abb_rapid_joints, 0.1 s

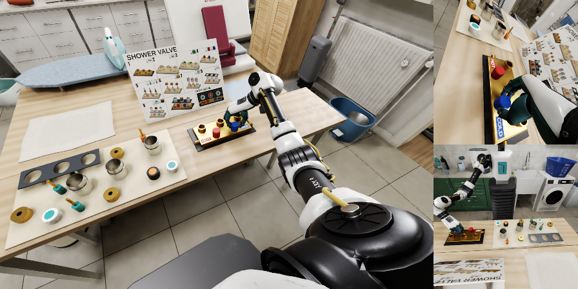R joints 37 34 72 62 -90 -58, 540 -400 57, 0 0 -100, 60 80 0, 25, tips 16 27 124, 24 67 125, 6 66 125, -10 40 63, -21 40 57. Torso joints 335. Base. Camera 82 -43 630, 54 -32 -78, -48 -88 2
MoveAbsJ [36.8,34.1,71.6,61.8,-90.4,-58.5], vmax, fine, tool0;
g_MoveTo 24.7;
Set_thumb [15.6,26.9,123.9];
Set_index [23.9,66.9,125.1];
Set_middle [5.8,66.2,125.0];
Set_ring [-9.8,40.1,63.5];
Set_little [-21.1,39.7,57.3];
Set_torso [335.2];
Set_base [0.0,0.0,0.0];

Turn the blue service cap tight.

MoveAbsJ [35.0,34.5,74.3,61.2,-88.3,-54.2], vmax, fine, tool0;
g_MoveTo 9.7;
Set_thumb [18.4,58.9,110.9];
Set_index [21.6,50.4,119.8];
Set_middle [5.5,49.4,117.8];
Set_ring [-9.8,40.1,60.6];
Set_little [-20.7,39.8,56.2];
